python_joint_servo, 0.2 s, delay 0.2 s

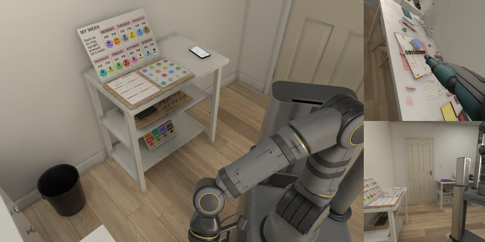R joints 37 -18 -26 135 34 49 -84, 264 -218 193, 0 0 -100, 100 0 0, 24, tips 52 84 64, 21 116 87, 3 124 90. Torso joints 501. Base. Camera 467 -220 877, -72 -15 -68, -20 98 -1
arm.servo_j([0.654, -0.306, -0.457, 2.356, 0.601, 0.847, -1.469])
arm.gripper.move(0.024)
arm.move_thumb(0.052, 0.084, 0.064)
arm.move_index(0.021, 0.116, 0.087)
arm.move_middle(0.003, 0.124, 0.090)
torso.move(0.501)
base.move(0.000, 0.000, 0.000)

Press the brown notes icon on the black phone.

arm.gripper.move(0.000)
arm.move_thumb(0.020, 0.040, 0.069)
arm.move_index(0.014, 0.044, 0.106)
arm.move_middle(0.005, 0.037, 0.063)
